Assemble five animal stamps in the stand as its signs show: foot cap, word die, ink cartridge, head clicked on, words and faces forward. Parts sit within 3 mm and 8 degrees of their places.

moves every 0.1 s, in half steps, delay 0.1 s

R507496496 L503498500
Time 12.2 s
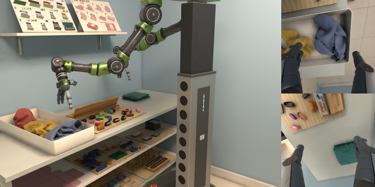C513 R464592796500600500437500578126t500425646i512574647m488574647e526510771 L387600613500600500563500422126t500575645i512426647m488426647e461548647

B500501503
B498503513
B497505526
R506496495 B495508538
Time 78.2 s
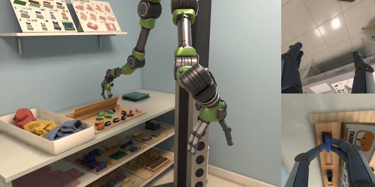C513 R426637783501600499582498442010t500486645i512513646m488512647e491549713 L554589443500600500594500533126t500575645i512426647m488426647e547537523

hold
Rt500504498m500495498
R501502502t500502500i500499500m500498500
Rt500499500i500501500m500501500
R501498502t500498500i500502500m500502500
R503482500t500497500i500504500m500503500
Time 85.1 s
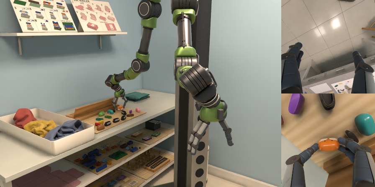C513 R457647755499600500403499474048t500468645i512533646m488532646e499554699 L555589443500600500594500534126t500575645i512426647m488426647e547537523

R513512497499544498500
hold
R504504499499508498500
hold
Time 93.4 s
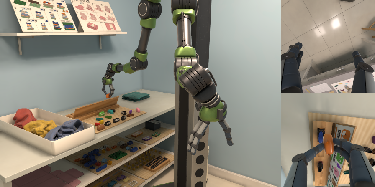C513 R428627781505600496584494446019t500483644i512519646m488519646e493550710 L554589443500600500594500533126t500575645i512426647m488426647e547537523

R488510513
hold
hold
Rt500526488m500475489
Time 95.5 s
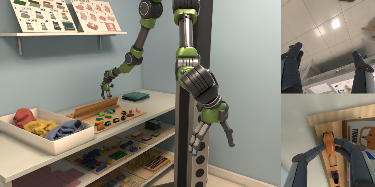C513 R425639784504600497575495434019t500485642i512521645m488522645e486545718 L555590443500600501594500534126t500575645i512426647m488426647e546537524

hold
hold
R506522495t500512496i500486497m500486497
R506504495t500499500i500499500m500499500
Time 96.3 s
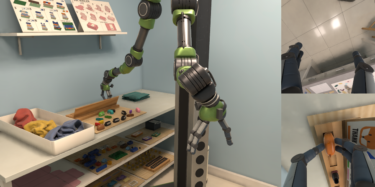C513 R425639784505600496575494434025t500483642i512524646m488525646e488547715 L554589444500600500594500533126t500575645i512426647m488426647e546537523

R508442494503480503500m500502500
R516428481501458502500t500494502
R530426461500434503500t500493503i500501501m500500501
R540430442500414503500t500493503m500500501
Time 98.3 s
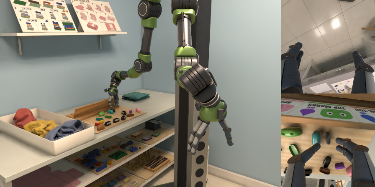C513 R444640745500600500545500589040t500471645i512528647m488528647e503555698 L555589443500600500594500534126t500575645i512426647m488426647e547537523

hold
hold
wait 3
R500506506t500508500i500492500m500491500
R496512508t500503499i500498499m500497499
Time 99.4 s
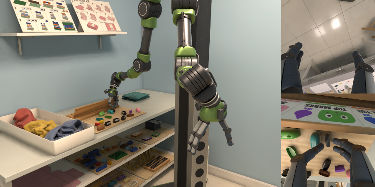C513 R443644746500600499545501589022t500480644i512519646m488519646e501554701 L554589443500600500594500533126t500575645i512426647m488426647e547537523

R501522502i500499500m500499500
R501520502t500512496i500491497m500491497
R501516502t500502500i500498500m500498500
Rt500508497i500494498m500494498
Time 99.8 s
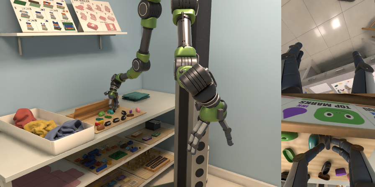C513 R443647746500600499545501589011t500487643i512514645m488514645e500554702 L555589443500600500594500533126t500575645i512426647m488426647e547537523

R501506502t500496502i500503502m500503502
Rt500501500i500499500m500499500
Rt500502500i500498500m500498500
Rt500505499i500496499m500496499
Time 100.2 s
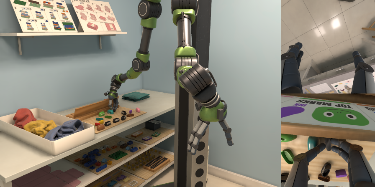C513 R443648746500600499545501589011t500486644i512514646m488515646e500554703 L554589443500600500594500533126t500575645i512426647m488426647e547537523

Rt500506498i500495499m500495499
Rt500503499i500497499m500497499
R502492499
R503476497t500503499i500497499m500497499
R505458493500484500500t500504499
R504446489501456502500
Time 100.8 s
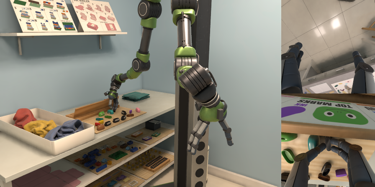C513 R443646745500600499545501589010t500487644i512514646m488514646e501554701 L554589443500600500594500534126t500575645i512426647m488426647e547537523

R501442486501424502500
R500440484502398499500
R494440484510384502500
R491442484525380511500
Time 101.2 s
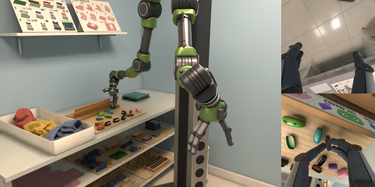C513 R443637743500600501505499600010t500487644i512514646m488514646e500554700 L555589443500600500594500534126t500575645i512426647m488426647e547537523

R486444483535378520500
R480446483539372522500
R471448488536362514500
R464454494531356503500
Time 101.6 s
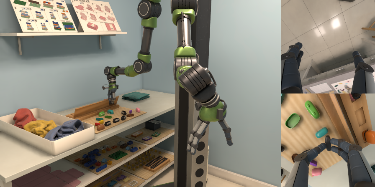C513 R440628741485598515442479579010t500487644i512514646m488514646e505556692 L554589443500600500594500533126t500575645i512426647m488426647e547537523

R454460502522354489500
R447466506513356476500
R442472509503364463500
R439478512494376453500
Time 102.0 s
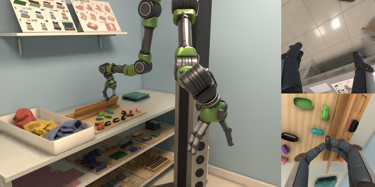C513 R433621741479597511403478510010t500487644i512514646m488514646e499555693 L555589443500600500594500534126t500575645i512426647m488426647e547537523

R439484512491382455500
R439488512495380470500
R442494512499374483500
R444500514500370494500
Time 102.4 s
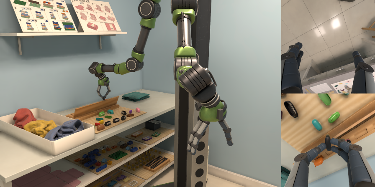C513 R423619742497600500415497447010t500487644i512514646m488514646e487551697 L554589443500600500594500533126t500575645i512426647m488426647e547537523

R444506514502368499500
R445514512500368500500
R445520512500368500500
R447528511498368501500
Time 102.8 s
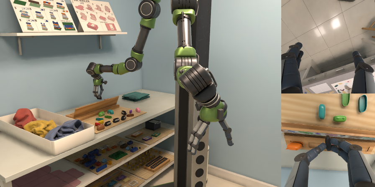C513 R414620744500600498472498404010t500487644i512514646m488514646e488552696 L555589443500600500594500534126t500575645i512426647m488426647e547537523

R448532510498368501500
R451534510498368501500
R452532512500376503500
R455528512500388503500
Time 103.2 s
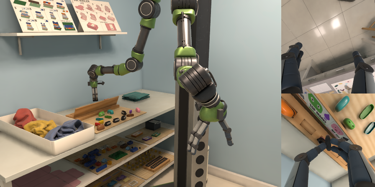C513 R405625746503600497543496410010t500487644i512514646m488514646e488552697 L554589443500600500594500533126t500575645i512426647m488426647e547537523

R461524512500416506500
R469518510498448504500
R481512508500476503500
hold
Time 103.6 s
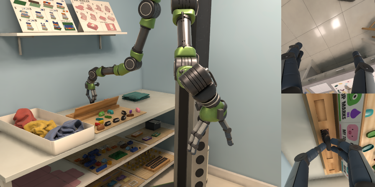C513 R399629747503600498578497438010t500487644i512514646m488514646e485550700 L554589443500600500594500534126t500575645i512426647m488426647e547537523

hold
hold
hold
hold
hold
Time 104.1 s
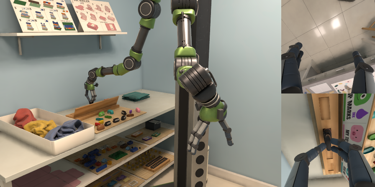C513 R398630748503600499579497439010t500487644i512514646m488514646e485550700 L554589443500600500594500534126t500575645i512426647m488426647e547537523

hold
R501516502501502504500
R501530502502504506500
R503536500
R501532502
R501526502
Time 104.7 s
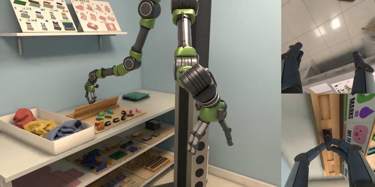C513 R398634748500600500578500438010t500487644i512514646m488514646e485550700 L554589443500600500594500533126t500575645i512426647m488426647e547537523

R501520502
R501514502
R501506502
hold
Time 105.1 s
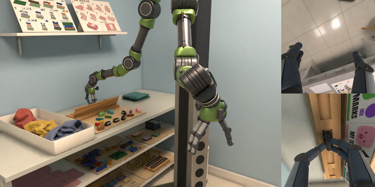C513 R398637748500600500578500438010t500487644i512514646m488514646e483550700 L554589443500600500594500533126t500575645i512426647m488426647e547537523

hold
Rt500503499
R501502502t500501500i500499500m500499500
Rt500499500i500501500m500501500
R501498502t500498500i500502500m500502500
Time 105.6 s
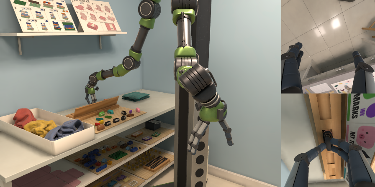C513 R398637748500600500578500438011t500486645i512514646m488514646e483550700 L554589443500600500594500534126t500575645i512426647m488426647e547537523

R501482502t500497500i500504500m500504500
R503464500500504500500t500496500i500505500m500505500
R517442501500516500500t500487500i500512500m500512500
R537428500500534500500t500485501i500513501m500513501
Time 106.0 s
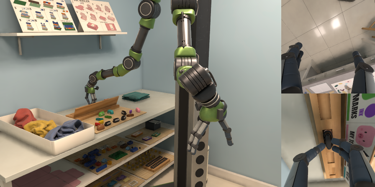C513 R398634748500600500578500437019t500482645i512519646m488519646e485551699 L554589443500600500594500533126t500575645i512426647m488426647e547537523

R568428500500552500500
R597440499500566500500
R618458500500576500500
R628472499500580500500
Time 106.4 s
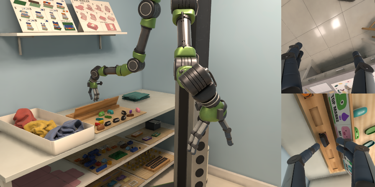C513 R409624747500600500558500418044t500469646i512530647m488530647e497554694 L554589443500600500594500533126t500575645i512426647m488426647e547537523

R632488501500580500500
R632500501499580498500
R632512501499580498500
R632522504499580498500
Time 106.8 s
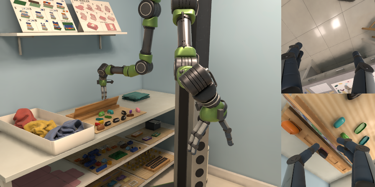C513 R429621746499600500517500401045t500469646i512530647m488530647e509556687 L555589443500600500594500534126t500575645i512426647m488426647e547537523

R629532504500580497500
R627538505500580497500
R626542503500580497500
R627546505502580499500
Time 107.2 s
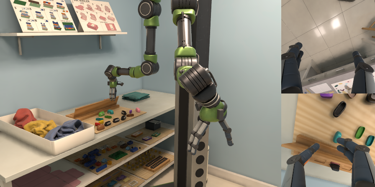C513 R450626746499600499473499404045t500469646i512530647m488530647e517557683 L555589443500600500594500533126t500575645i512426647m488426647e547537523

R626546506502580499500
R624546505500578500500
R624546505499578498500
R624546505499578498500
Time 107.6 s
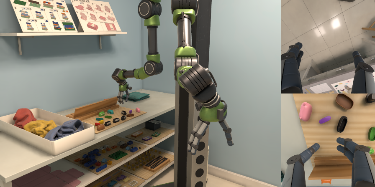C513 R470634746499600500434499425045t500469646i512530647m488530647e522556678 L555589443500600500594500533126t500575645i512426647m488426647e547537523

R616542504500572497500
R602536506500560497500
R578528502500540497500
R552520503
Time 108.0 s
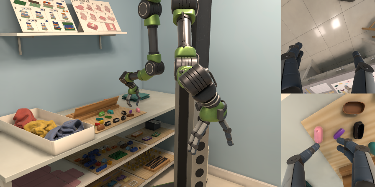C513 R488640746499600500411499455045t500469646i512530647m488530647e522556675 L555589443500600500594500533126t500575645i512426647m488426647e546537523

R528512502
R514506504500502500500
hold
hold
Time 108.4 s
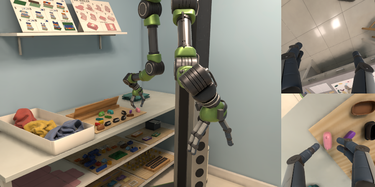C513 R493642746500600500408500460045t500469646i512530647m488530647e522556673 L555589443500600500594500534126t500575645i512426647m488426647e546537523

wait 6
R501502504
hold
hold
R500500503
hold
hold
R500518503t500505500i500494500m500494500
R501534504500502500500
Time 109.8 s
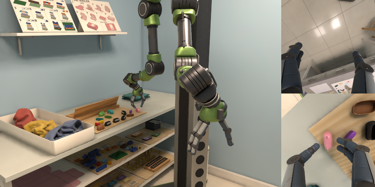C513 R493642747500600500408500460045t500469646i512530647m488530647e522556674 L555589443500600500594500533126t500575645i512426647m488426647e546537523

R501542504t500505500m500494500
R501538504t500505500i500494500m500494500
R501526502t500505500i500494500m500494500
Rt500505500i500494500m500494500
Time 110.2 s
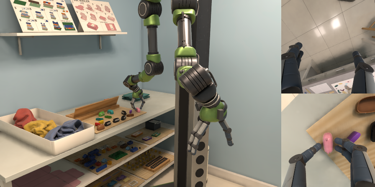C513 R493648747500600500408500461031t500475646i512523647m488523647e521556676 L555589443500600500594500534126t500575645i512426647m488426647e546537523

R500506503t500505500i500494500m500494500
Rt500501500i500494500m500497500
Rt500512496i500491497m500491497
Rt500523490i500484493m500483493
